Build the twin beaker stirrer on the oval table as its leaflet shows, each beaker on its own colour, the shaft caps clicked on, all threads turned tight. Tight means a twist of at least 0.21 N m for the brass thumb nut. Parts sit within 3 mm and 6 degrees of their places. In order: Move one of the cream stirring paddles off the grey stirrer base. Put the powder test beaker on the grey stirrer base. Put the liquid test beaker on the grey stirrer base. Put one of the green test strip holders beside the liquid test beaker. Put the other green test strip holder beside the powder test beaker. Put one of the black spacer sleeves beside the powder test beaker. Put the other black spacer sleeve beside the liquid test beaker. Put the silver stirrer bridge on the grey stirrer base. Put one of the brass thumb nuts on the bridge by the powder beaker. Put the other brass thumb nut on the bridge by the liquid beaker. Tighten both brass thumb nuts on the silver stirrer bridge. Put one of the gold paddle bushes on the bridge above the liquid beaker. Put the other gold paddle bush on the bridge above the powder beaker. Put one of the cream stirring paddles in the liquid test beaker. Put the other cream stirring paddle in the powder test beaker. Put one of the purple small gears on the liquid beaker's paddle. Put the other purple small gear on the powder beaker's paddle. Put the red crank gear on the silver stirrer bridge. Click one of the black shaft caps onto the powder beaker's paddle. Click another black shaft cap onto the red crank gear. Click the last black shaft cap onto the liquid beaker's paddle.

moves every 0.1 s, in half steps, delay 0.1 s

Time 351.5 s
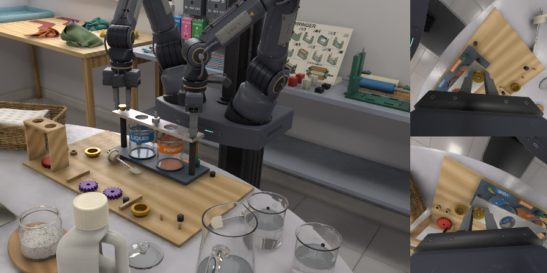C524 R436624576500600500596500471025e446513634 L495623533500600499481499402025e554517552

R502498500500620498500 L500500502500620500500
R502498500500620500500 L500500502500620500500
R502498500500618500500 L500500502500618498500
R502498502500618500500 L500500504500620498500
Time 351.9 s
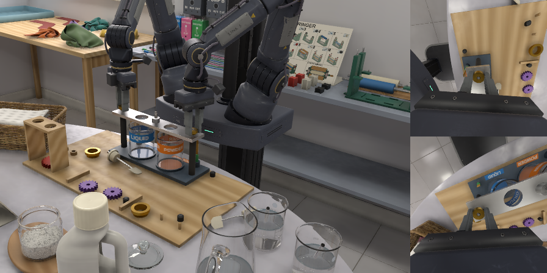C524 R436624576500600500541500409025e452512632 L495624533500600499413500451025e556519548

R502498502500616500500 L500500504500616500500
R502498502500618500500 L502500504502618500500
R502498502500618500500 L502500504502618498500
R502498502500618500500 L502500504500620498500
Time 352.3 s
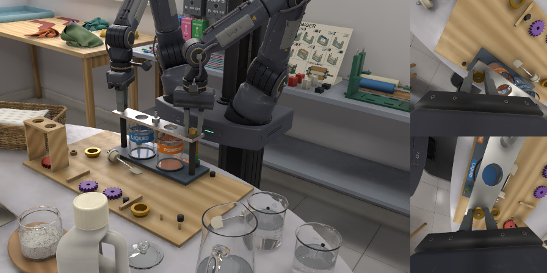C524 R436624576500600500460500408025e458512629 L495624533500600500405500531025e558521545

R502498502500620500500 L502500504500620500500
R502498502500612500500 L502500504500612500500
R502498502500570500500 L502500502500570498500
R500498502500528500500 L502500502500528500500
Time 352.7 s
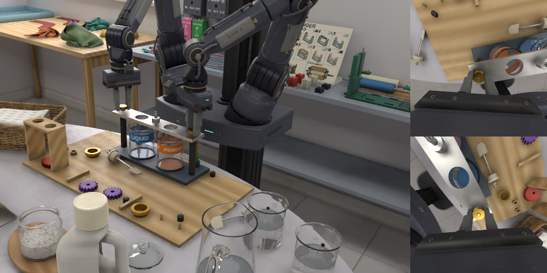C524 R436624576500600500409500458025e464512626 L495624533500600499450500587025e560523542

L502500502500504500500
hold
R502498502500500500500
hold
R502498502500500500511 L502500502500500498511
hold
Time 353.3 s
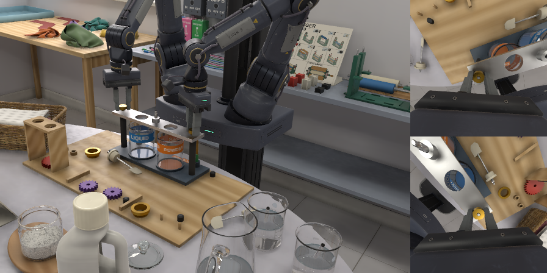C524 R436624576500600500408500460025e465512626 L495624533500600499452500587025e560523542

hold
hold
hold
hold
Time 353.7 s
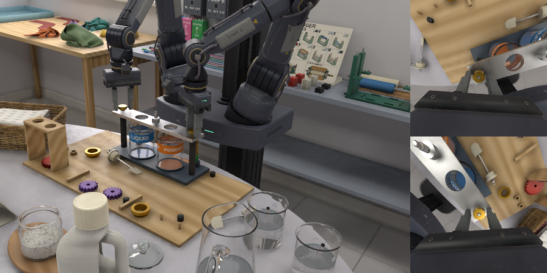C524 R436624576500600500408500460036e465512626 L495624533501600500452501587036e560523542

R500500500500474500500 L500498502500474500500
R500500502500430500500 L500498502500430502500
R498498502500396500500 L500498502500396502500
R500498502500384500500 L500498504500384500500
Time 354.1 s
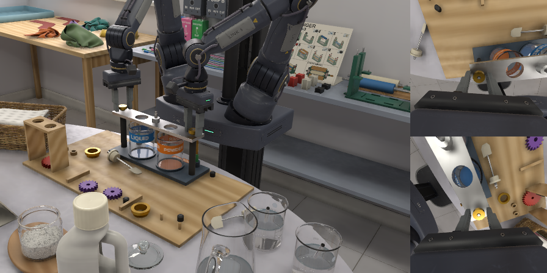C524 R436624576500600500434500425036e460512628 L495624533500600500420500559036e559522544

R500498502500384500500 L500498502500384500500
R500498502500380500500 L500498500498380500500
R500498502500382498500 L500500502500380500500
R502500502500382498500 L500500502500382500500
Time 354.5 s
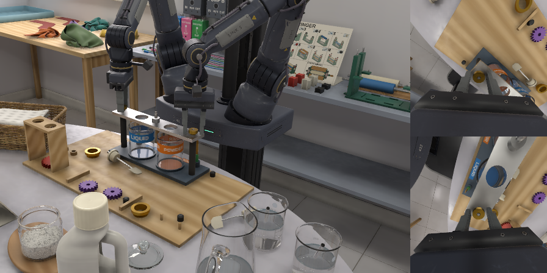C524 R436624576500600500511500401036e453512631 L495624533500600500402500480036e557520547

R500500500500380500500 L500498502500380500500
R500498502498382500500 L502498502498382500500
R502498502498384500500 L502498502500384500500
R502500502500384500500 L500498502500384500500
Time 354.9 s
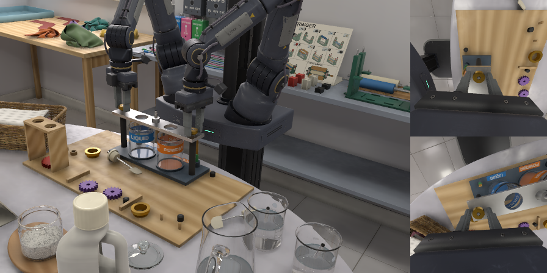C524 R436624576500600500575500434036e449513633 L495624533500600500441500419036e555518550

R502500502500382500500 L500498500500380500500
R500498502500382500500 L500500500498382500500
R500498502500380500500 L502500502500382500500
R500498500500382500500 L502498504500382500500
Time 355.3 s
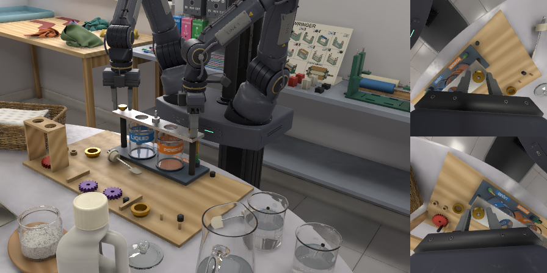C524 R436624576500600500599500513036e444514635 L495624533500600500522499402036e553517553

R500500500500384500500e488504503 L500498502500382502500
R502498502500382500500 L500498502498382500500
R502498502500380500500 L502500502500380500500
R500498502498382500500 L502500502500382500500
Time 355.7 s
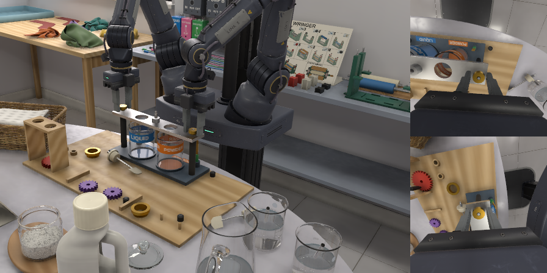C524 R436624576500600501547499588036e440515636 L495624533500600500592499461036e550515557

R500500500498382500500 L500500500500382500500
R502500502500384500500 L500498502500384500500
R502500502500382500500 L500498502498382502500
R502498502500382500500 L502498502498384502500
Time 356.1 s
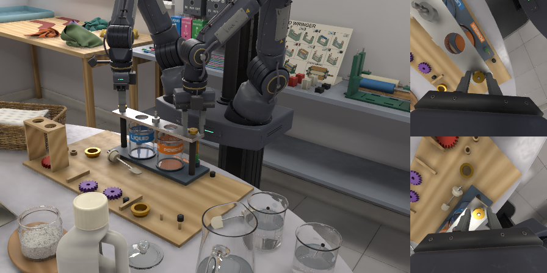C524 R436624576500600500465500594036e436517638 L495624533500600500590500544036e547514560

R500498502500384500500 L502498500500384500500
R500498500500382500500 L502500500500382500500
R500500500498410500464 L500500502500408500464
R502500502498452500500 L502498504500452500500
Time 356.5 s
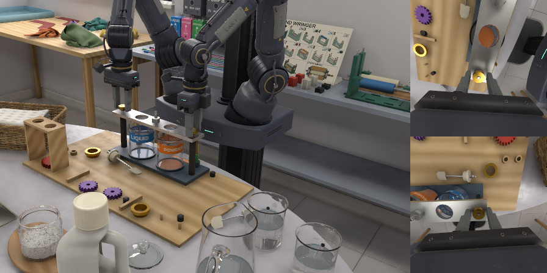C524 R436624576500600500409500542036e433518639 L495624533500600500533500594036e544513564

L502498502
hold
hold
hold
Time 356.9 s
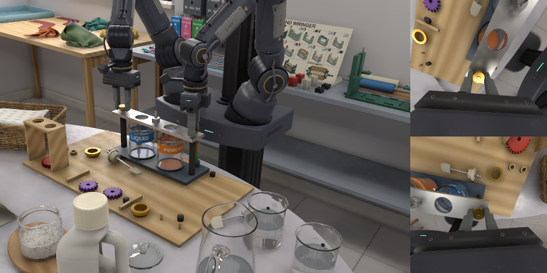C524 R436624576500600500407500536025e433518639 L495624533500600500527500596025e544513564

hold
hold
R502498502500526500500 L502500502500526500500
R502498502500570500500 L502500502500570500500
R502498502500604500500 L502500502500604500500
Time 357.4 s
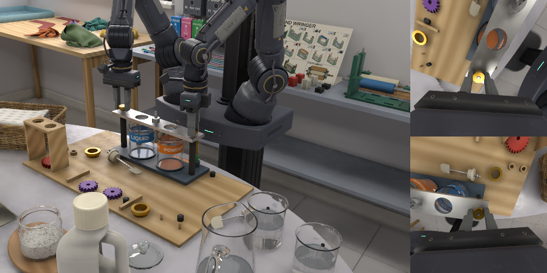C524 R436624576500600500412500548025e434518639 L495624533500600500540500592025e545513563

R502498502500614500500 L502500502500614500500
R502498502500618500500 L502500502500618500500
R502498502500620500500 L502500502500620500500
R502498502500618498500e521492488 L502500502500618500500
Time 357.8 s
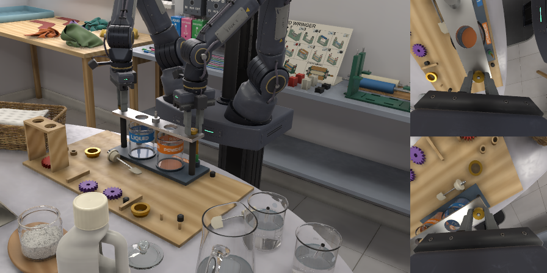C524 R436624576500600500476500597025e437517638 L495624533500600500594500533025e548514559

R502498502500616498500 L502500502500616498500
R502498500500618500500 L502500502500618498500
R502498500500616500500 L502500502500616500500
R502498500500620500500 L502500502500620500500
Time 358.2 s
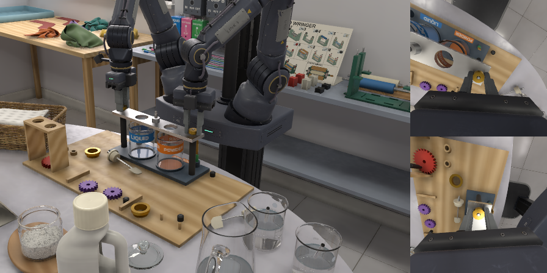C524 R436624576500600500557500582025e441515636 L495624533500600500587500451025e551515556

R502498500500618500500 L502500502500618498500
R502498500500616500500 L502500502500616498500
R502498500500616500500 L502500502500616498500
R502498500500618500500 L502500502500618500500
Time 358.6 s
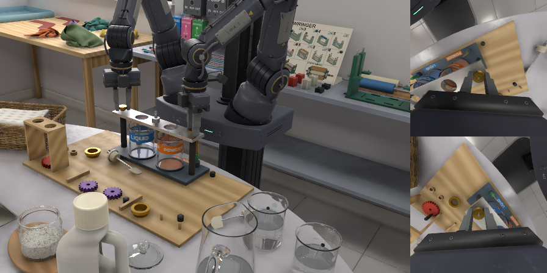C524 R436624576500600500599500512025e445514635 L495624533500600500521500402025e553516553

R502498500500616500500 L502500502500616500500
R502498500500616500500 L502500502500616500500
R500498500500618500500 L502500502500618500500
R500498500500618500500 L502500502500618498500
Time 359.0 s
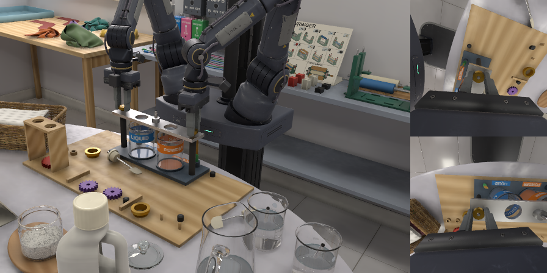C524 R436624576500600500575500434025e449513633 L495624533500600500442500419025e555518550

R500498500500620500500 L502500502500620498500
R500498500500618500500e533496484 L502500502500620500500e512514477
R500498500500620500500 L502500502500620500500
R500498500500616500500 L502500502500616500500
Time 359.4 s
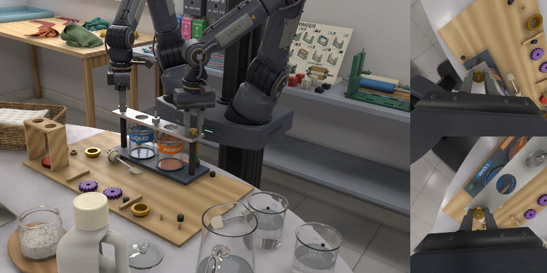C524 R436624576500600500501500400025e455512630 L495624533500600500400500491025e558520546

R500498502500618500500 L502500502500618500500
R500498502500618500500 L502500502500618498500
R500498502500618500500 L502500502500618498500
R500498502500592500500 L502500502500592500500
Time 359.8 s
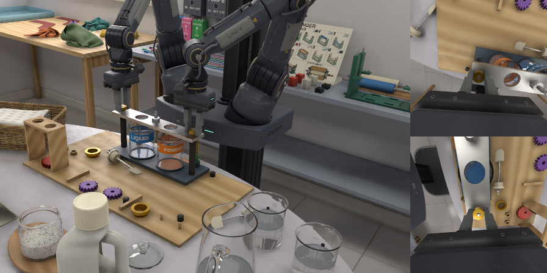C524 R436624576501600500425500434025e462512627 L495624533500600500427500568025e560523542

R500498502500546500500 L502500502500546500500
hold
hold
hold
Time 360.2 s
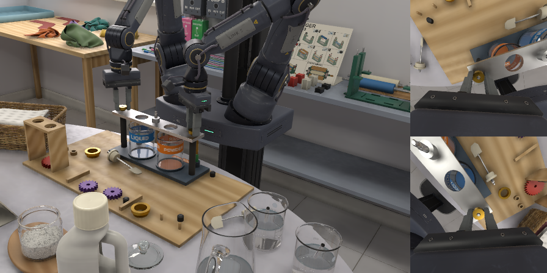C524 R436624576501600499408500460025e464512626 L495624533500600500452500587025e561524541

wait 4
R500498502502500500511 L502500502500500500511
hold
hold
hold
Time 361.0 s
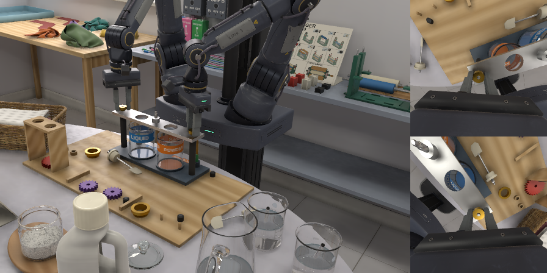C524 R436624576501600500409501459036e464512626 L495624533500600500452500588025e561524541

hold
hold
hold
R500498502
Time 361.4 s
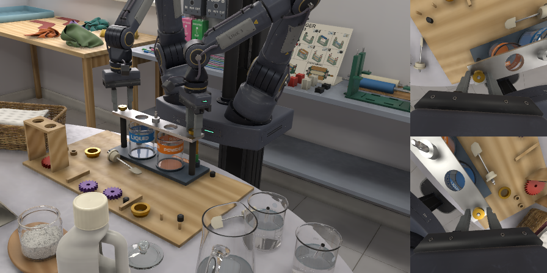C524 R436624576501600500409501459036e464512625 L495624533500600500452500588036e561524541

R500498502498476500500 L500498502500474500500
R500498502498430500500 L500498502500430500500
R500500502500396500500 L498498502500396500500
R500498502500384500500 L498498502500384500500
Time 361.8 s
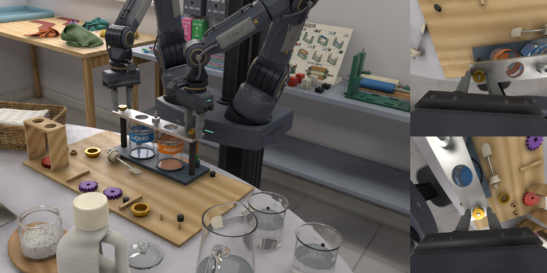C524 R436624576500600500434500425036e460512628 L495624533500600500419500559036e559522543

R502498502500384500500 L500498502498384500500
R502498502498382500500 L502498502498382500500
R500500502498382500500 L502498502500380500500
R500498502500382500500 L500500502500380500500
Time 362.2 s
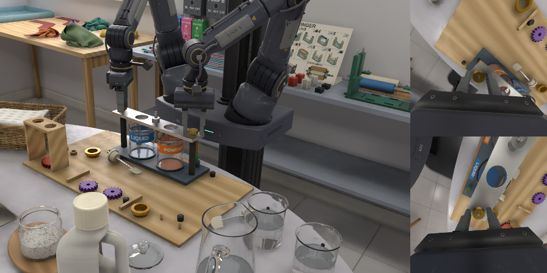C524 R436624576500600500511500401036e453512631 L495624533500600500402500480036e557520547

R502498502500382500500 L500500502500382500500
R502498500500382500500 L500498502500384500500
R500500502500384500500 L502498502500384500500
R500500502500386500500 L500498500498384500500
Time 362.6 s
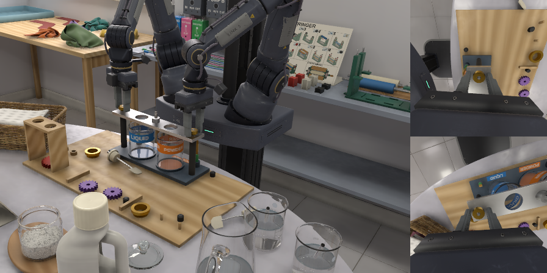C524 R436624576500600500582500443036e448513634 L495624533500600500451500413036e555518550

R500500502500384500500 L500498502498384500500
R500498502500384500500 L500498502500384502500
R502498502500384500500 L502500502500382502500
R502498502500380500500 L502500502500380500500
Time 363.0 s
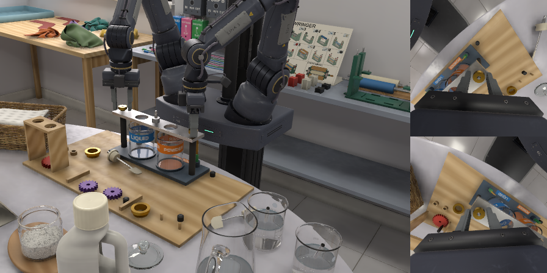C524 R436624576500600500597500523036e443514635 L495624533500600500532500405036e553516553

R500500502500380500500 L500498502500382500500
R500500500500382500500 L500498500500382500500
R502498502500384500500 L502498500500382500500
R502498502498382500500 L502500502500382500500
